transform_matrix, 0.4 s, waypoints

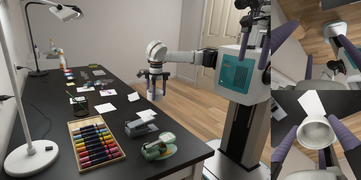R 576 -131 110, 0 0 -100, 34 -94 0, 88. L 484 316 374, 0 0 -100, 0 -100 0, 116. Camera 1068 628 488, -41 -84 -36, -90 44 0
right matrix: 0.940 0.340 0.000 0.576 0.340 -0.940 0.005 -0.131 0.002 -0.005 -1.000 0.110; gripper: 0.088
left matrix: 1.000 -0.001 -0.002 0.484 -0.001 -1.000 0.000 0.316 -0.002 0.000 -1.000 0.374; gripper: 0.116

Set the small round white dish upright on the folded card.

right matrix: 0.941 0.339 -0.002 0.586 0.339 -0.941 0.000 -0.283 -0.002 0.000 -1.000 0.112; gripper: 0.081
left matrix: 1.000 -0.001 -0.001 0.484 -0.001 -1.000 0.000 0.315 -0.001 0.000 -1.000 0.374
